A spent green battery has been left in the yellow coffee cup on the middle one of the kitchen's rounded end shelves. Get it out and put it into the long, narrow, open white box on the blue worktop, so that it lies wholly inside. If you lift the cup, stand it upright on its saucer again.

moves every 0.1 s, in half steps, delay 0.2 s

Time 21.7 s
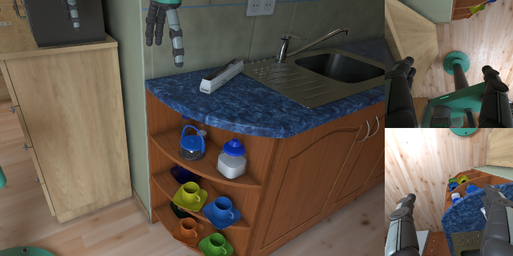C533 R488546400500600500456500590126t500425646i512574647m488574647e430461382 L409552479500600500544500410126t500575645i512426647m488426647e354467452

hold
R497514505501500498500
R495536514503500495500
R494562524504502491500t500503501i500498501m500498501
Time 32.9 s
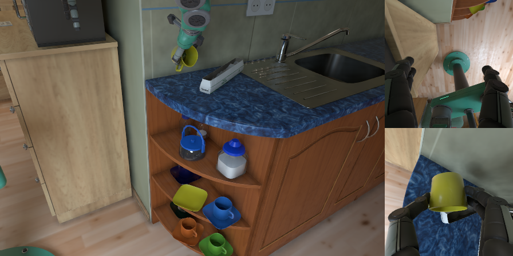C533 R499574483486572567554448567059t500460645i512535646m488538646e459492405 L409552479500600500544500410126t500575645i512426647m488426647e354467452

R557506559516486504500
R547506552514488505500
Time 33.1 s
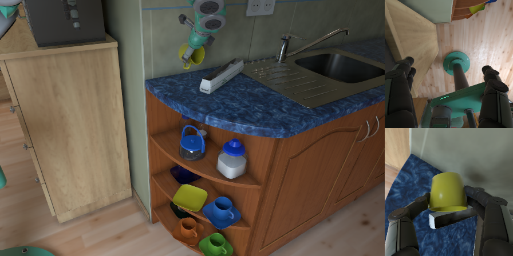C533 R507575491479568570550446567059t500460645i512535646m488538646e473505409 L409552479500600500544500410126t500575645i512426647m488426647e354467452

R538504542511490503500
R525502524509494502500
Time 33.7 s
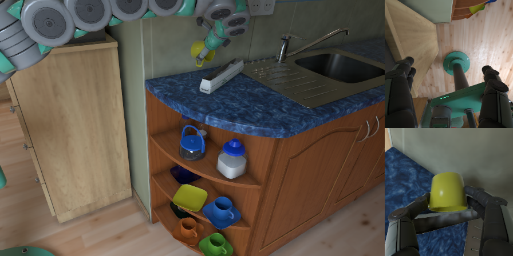C533 R515576500472562573546442567059t500460645i512535646m488538646e484520414 L409552479500600500544500410126t500575645i512426647m488426647e354467452

R507516494516500512500
R508524492521500515500
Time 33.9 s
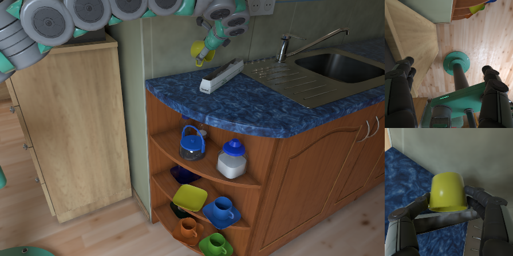C533 R515576500472561574546442567059t500460645i512535646m488538646e484520414 L409552479500600500544500410126t500575645i512426647m488426647e354467452

R508522492521502515500
R508522492521502515500
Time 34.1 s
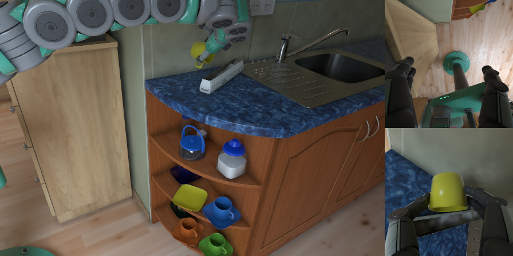C533 R516577500468555577549440563059t500460645i512535646m488538646e486523412 L409552479500600500544500410126t500575645i512426647m488426647e354467452

R510520491521500515500
R510518491521500515500
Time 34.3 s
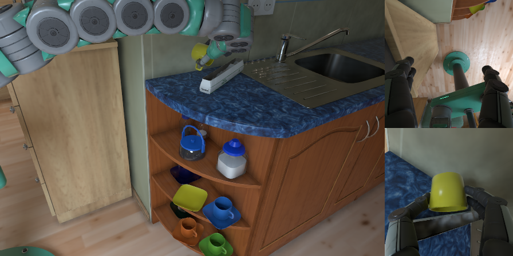C533 R517580499466545582554438557059t500460645i512535646m488538646e489531409 L409552479500600500544500410126t500575645i512426647m488426647e354467452

R510516491521502515500
R508514492519502516500
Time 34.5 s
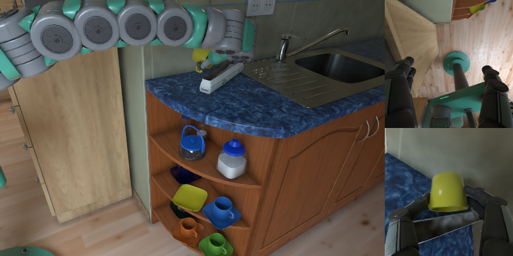C533 R518582498464538585557437552059t500460645i512535646m488538646e491537407 L409552479500600500544500410126t500575645i512426647m488426647e354467452

R507510494517500518500
R509504494515500519500e521552486
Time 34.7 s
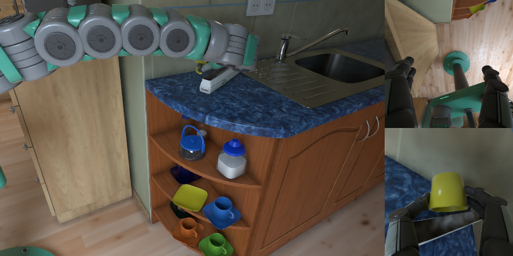C533 R518583497462530588561437548059t500460645i512535646m488538646e493542406 L409552479500600500544500410126t500575645i512426647m488426647e354467452

R509500494513498519500
R508500492514498521500
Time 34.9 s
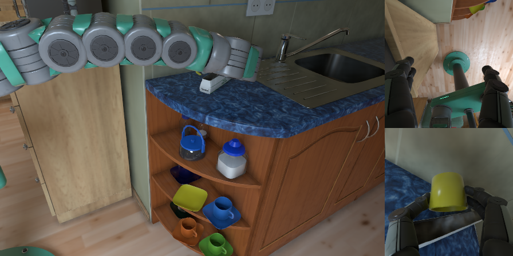C533 R519583497461524589564438545059t500460645i512535646m488538646e494545405 L409552479500600500544500410126t500575645i512426647m488426647e354467452

R507502494514498521500 L500500500
R509502494513500519500
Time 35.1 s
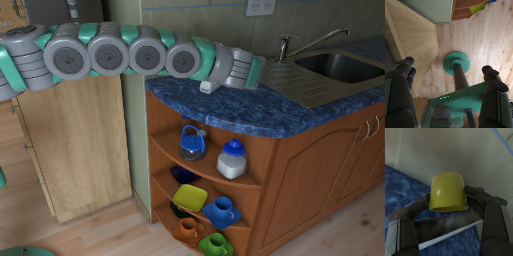C533 R520583496459518589568441543059t500460645i512535646m488538646e496550404 L409552479500600500544500410126t500575645i512426647m488426647e354467452

R509504494513498519500
R509502494514498521500
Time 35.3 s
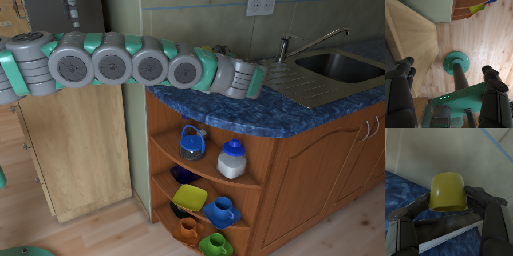C533 R521583495458510590572444540059t500460645i512535646m488538646e497556403 L409552479500600500544500410126t500575645i512426647m488426647e354467452

R507502494514498521500
R507506494514498521500
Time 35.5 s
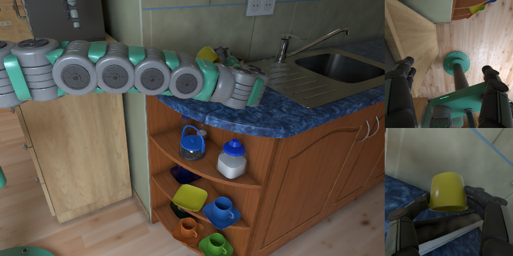C533 R522583494456502590576448538059t500460645i512535646m488538646e499566402 L409552479500600500544500410126t500575645i512426647m488426647e354467452

R509504494513498519500
hold
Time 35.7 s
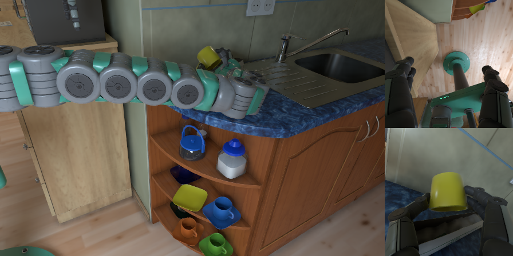C533 R522584494456496590579451537059t500460645i512535646m488538646e499569402 L409552479500600500544500410126t500575645i512426647m488426647e354467452

hold
R495494505496502491500e501462498
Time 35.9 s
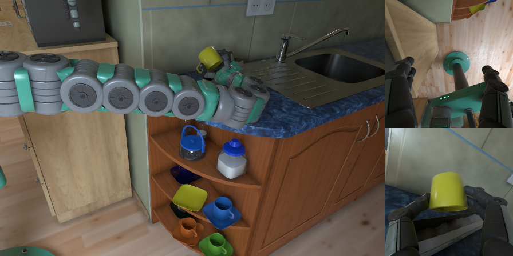C533 R523584493456489589582455535059t500460645i512535646m488538646e500578401 L409552479500600500544500410126t500575645i512426647m488426647e354467452

R492494508487502481500e501424496
R489494507483502474500e497404497
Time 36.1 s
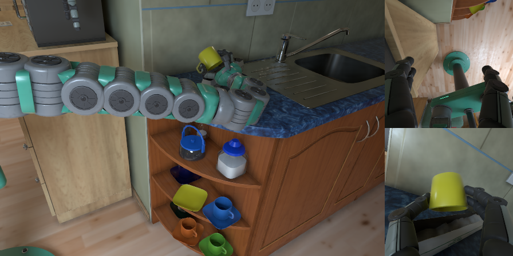C533 R523584494456489589582455535059t500460645i512535646m488538646e500578401 L409552479500600500544500410126t500575645i512426647m488426647e354467452

R489496507482504472500
R489496507482502472500
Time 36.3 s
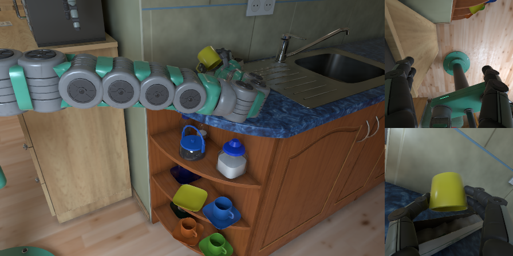C533 R522583495456500590577449537059t500460645i512535646m488538646e500566401 L409552479500600500544500410126t500575645i512426647m488426647e354467452

R489494507480502472500
R490498509481502474500
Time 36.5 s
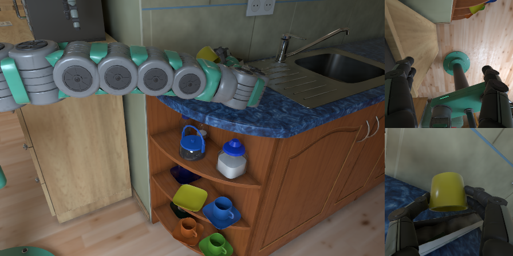C533 R521583495458510590572443540059t500460645i512535646m488538646e499557401 L409552479500600500544500410126t500575645i512426647m488426647e354467452

R487498507483502475500
R493498506489500482500
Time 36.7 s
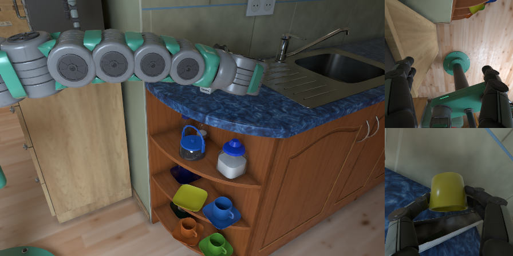C533 R520583496460519589567440543059t500460645i512535646m488538646e497549402 L409552479500600500544500410126t500575645i512426647m488426647e354467452

hold
hold
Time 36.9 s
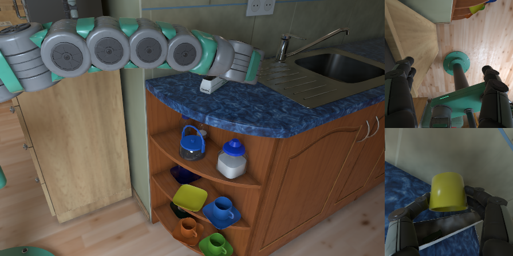C533 R519583497462526589563437546059t500460645i512535646m488538646e495544403 L409552479500600500544500410126t500575645i512426647m488426647e354467452

hold
R501474498491500496500
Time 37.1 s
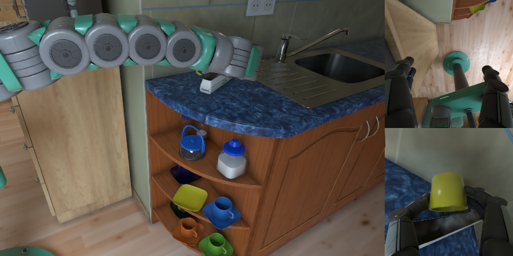C533 R519584497462527588562437546059t500460645i512535646m488538646e495544403 L409552479500600500544500410126t500575645i512426647m488426647e354467452

R502450493483498492500
R493438481477500490500
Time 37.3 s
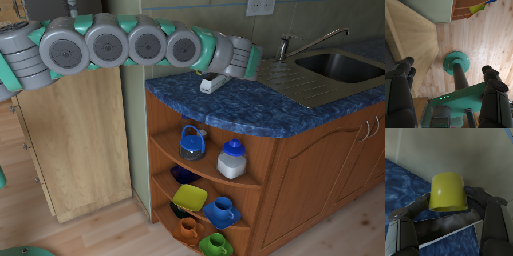C533 R519582497462529588562437548059t500460645i512535646m488538646e495542404 L409552479500600500544500410126t500575645i512426647m488426647e354467452

R481448466472506489500
R468462457473510491500
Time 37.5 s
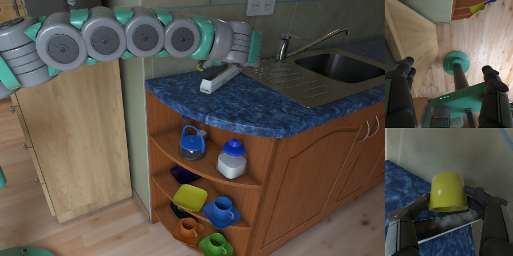C533 R518576495463537585559439553059t500460645i512535646m488538646e493534404 L409552479500600500544500410126t500575645i512426647m488426647e354467452

R459480455477512492500
R458494457481514492500
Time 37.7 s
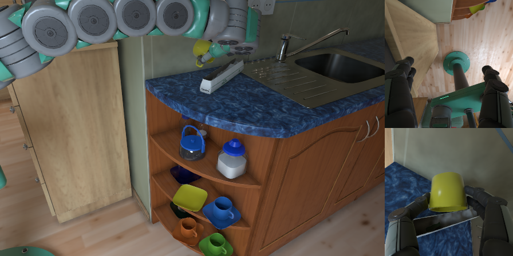C533 R517573492466545583559441556059t500460645i512535646m488538646e490527403 L409552479500600500544500410126t500575645i512426647m488426647e354467452

R455496454482514494500
R451498447478516493500
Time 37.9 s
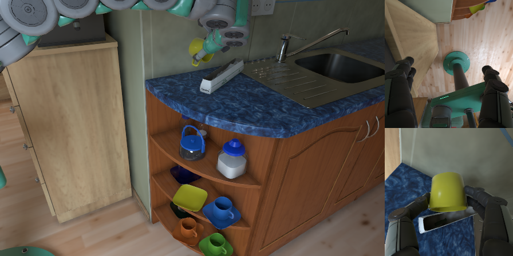C533 R512572487471551581560444557059t500460645i512535646m488538646e484515401 L409552479500600500544500410126t500575645i512426647m488426647e354467452

R445496442476518494500
R441494441475518492500
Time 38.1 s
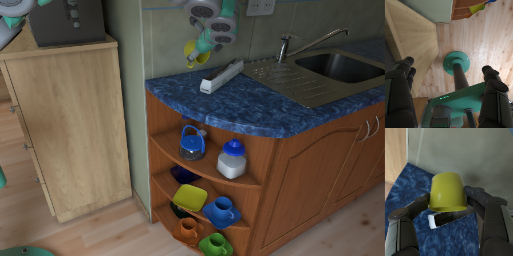C533 R506572481479559578563447557059t500460645i512535646m488538646e472502399 L409552479500600500544500410126t500575645i512426647m488426647e354467452

R438496438473518493500e404422482
R431498435471520491500e396424484
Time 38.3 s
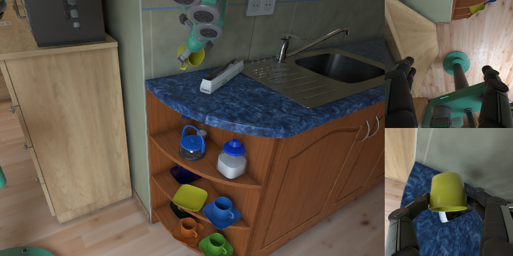C533 R502572476484564575565449557059t500460645i512535646m488538646e467498398 L409552479500600500544500410126t500575645i512426647m488426647e354467452

R426498431470522489500e383428496
R425504427468520488500
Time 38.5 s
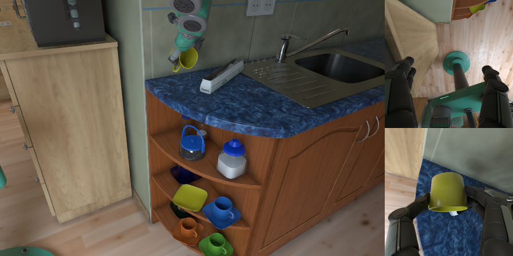C533 R494572468493572569568453556059t500460645i512535646m488538646e453486395 L409552479500600500544500410126t500575645i512426647m488426647e354467452

R427518428465518486500
R433538433464512482500
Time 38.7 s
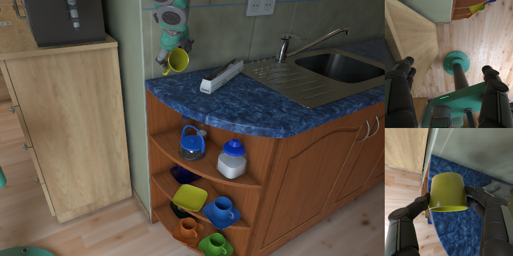C533 R486572460502579561570456556059t500460645i512535646m488538646e440479395 L409552479500600500544500410126t500575645i512426647m488426647e354468452

R443560441465504478500
R452578453469496475500
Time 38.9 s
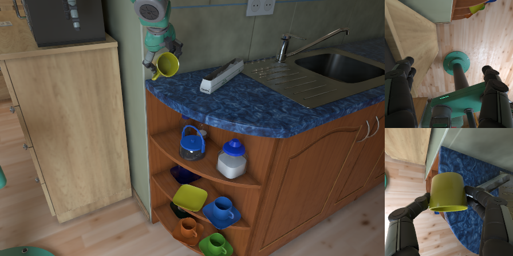C533 R479576452510585551570458557059t500460645i512535646m488538646e428476397 L409552479500600500544500410126t500575645i512426647m488426647e354467452

R469596469471486475500
R481606482475478476500
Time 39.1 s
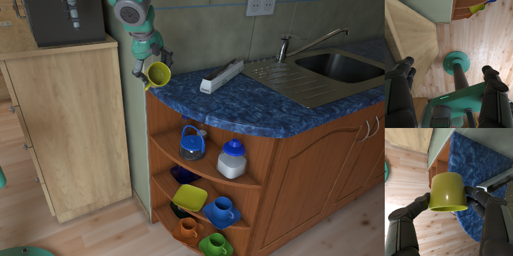C533 R475584447517589542566458562059t500460645i512535646m488538646e421477400 L409552479500600500544500410126t500575645i512426647m488426647e354467452

R492612494477474477500
R498614499479472476500
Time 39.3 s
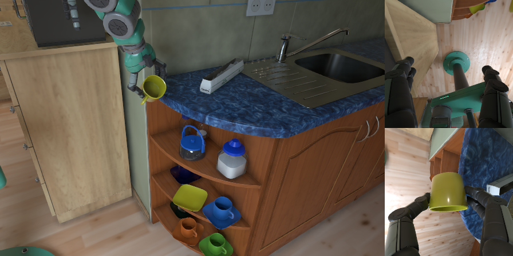C533 R473594444522591535558458570059t500460645i512535646m488538646e422481402 L409552479500600500544500410126t500575645i512426647m488426647e354467452

R500614500481472476500
R500614500481472476500
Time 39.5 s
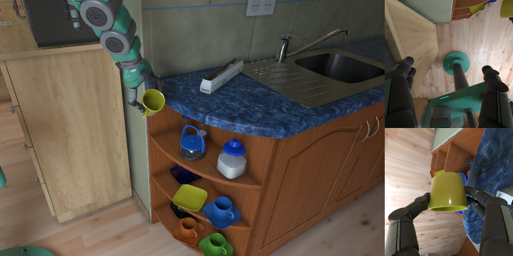C533 R472603444525591532550459576059t500460645i512535646m488538646e425484403 L409552479500600500544500410126t500575645i512426647m488426647e354467452

R501616502481470476500
R502614501481470476500e560604524
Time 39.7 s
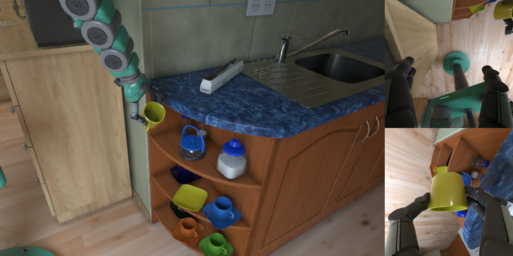C533 R472618443531591528536461585059t500460645i512535646m488538646e434496405 L409552479500600500544500410126t500575645i512426647m488426647e354467452

R500616500481472476500
R499616498483472475500
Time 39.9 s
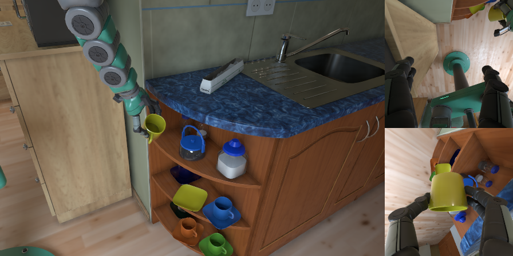C533 R473626443534590527526464589059t500460645i512535646m488538646e437501406 L409552479500600500544500410126t500575645i512426647m488426647e354467452

R500618500483470475500
R502616499481470476500
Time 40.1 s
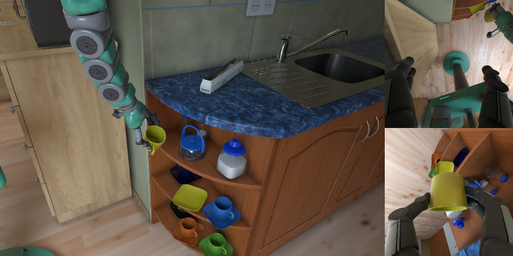C533 R473641443540588524511469594059t500460645i512535646m488538646e446518410 L409552479500600500544500410126t500575645i512426647m488426647e354467452

R502616499481472476500e520630561
R501618498483472475500
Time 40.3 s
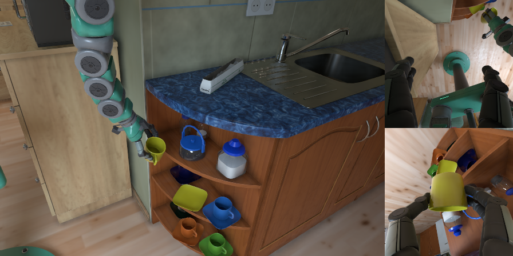C533 R473653443545586523498475597059t500460645i512535646m488538646e449530416 L409552479500600500544500410126t500575645i512426647m488426647e354467452

R501618496483472475500
R504616499483472475500
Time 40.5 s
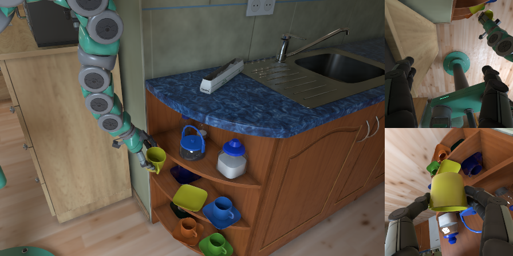C533 R473664442549584523487481597059t500460645i512535646m488538646e451544421 L409552479500600500544500410126t500575645i512426647m488426647e354467452

R514616507483474475500e489640567
R524616514484476479500e491636558
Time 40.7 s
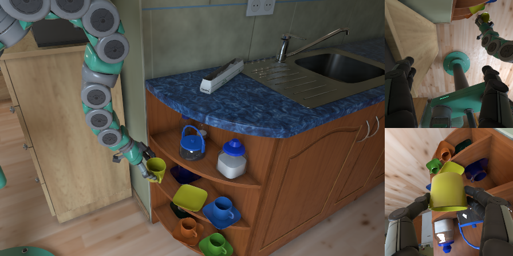C533 R473676442554581523476488596059t500460645i512535646m488538646e450558428 L409552479500600500544500410126t500575645i512426647m488426647e354467452

R540608525488482487500
R558594539493488489500
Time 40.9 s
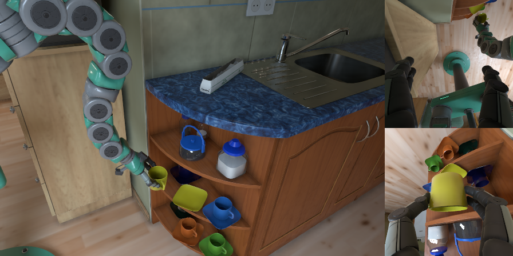C533 R475685443557579524469494595059t500460645i512535646m488538646e450565431 L409552479500600500544500410126t500575645i512426647m488426647e354467452

R566578547
R566562547
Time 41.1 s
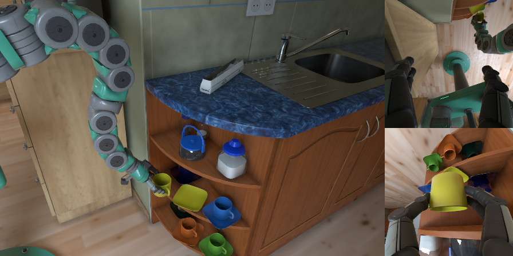C533 R479695446559577524463499593059t500460645i512535646m488538646e449577436 L409552479500600500544500410126t500575645i512426647m488426647e354467452

R555546537
R538530525
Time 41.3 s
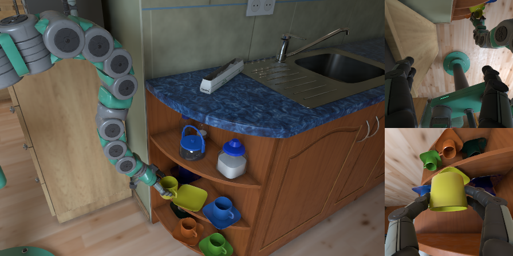C533 R488704452560576525462500592059t500460645i512535646m488538646e452587440 L409552479500600500544500410126t500575645i512426647m488426647e354467452

R520514513
R505506503
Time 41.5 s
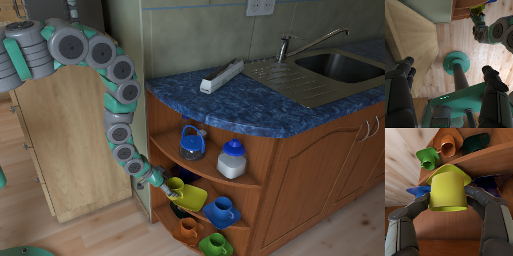C533 R492707455560576524462500592059t500460645i512535646m488538646e453590441 L409552479500600500544500410126t500575645i512426647m488426647e354467452

hold
hold
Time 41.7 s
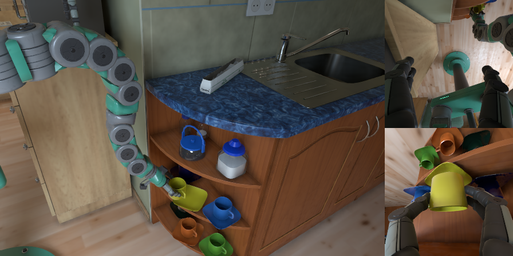C533 R493707455560576524462500592059t500460645i512535646m488538646e453591441 L409552479500600500544500410126t500575645i512426647m488426647e354467452

R521508509
R544516517
R562522525
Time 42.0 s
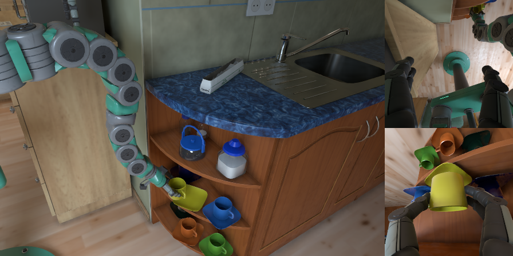C533 R493708455560576524462500592059t500460645i512535646m488538646e453591441 L409552479500600500544500410126t500575645i512426647m488426647e354467452

R563522527501500498500
R549526522
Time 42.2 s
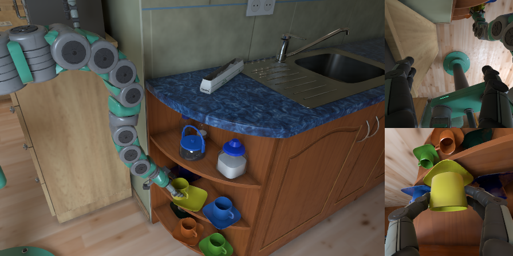C533 R498710457560577524462500593059t500460645i512535646m488538646e456594441 L409552479500600500544500410126t500575645i512426647m488426647e354467452

R525532510
R511530503
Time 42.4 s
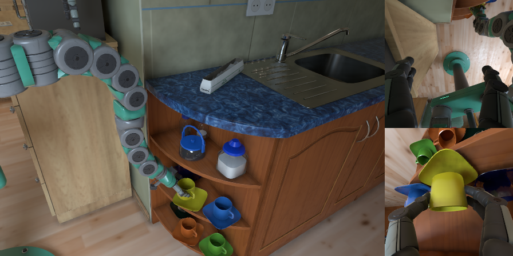C533 R505712460560576525462500593059t500460645i512535646m488538646e458597441 L409552479500600500544500410126t500575645i512426647m488426647e354467452

R502526501
hold
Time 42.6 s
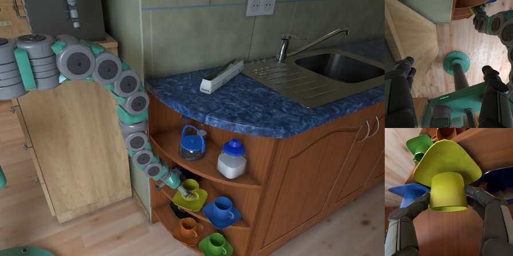C533 R507715461560576525462500593059t500460645i512535646m488538646e459599441 L409552479500600500544500410126t500575645i512426647m488426647e354467452

R498506499
hold
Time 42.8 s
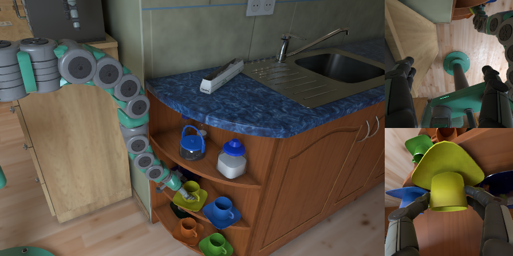C533 R508718461561576525462500593059t500460645i512535646m488538646e458602441 L409552479500600500544500410126t500575645i512426647m488426647e354467452

hold
Rt500527494i500480495m500477495
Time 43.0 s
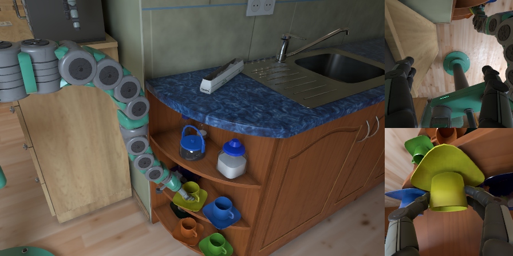C533 R507719461561576525462500593059t500460645i512535646m488538646e458603441 L409552479500600500544500410126t500575645i512426647m488426647e354467452

Rt500509499i500493499m500492499
Rt500499500i500501500m500501500
Rt500499500i500501500m500501500
Rt500499500i500502500m500502500
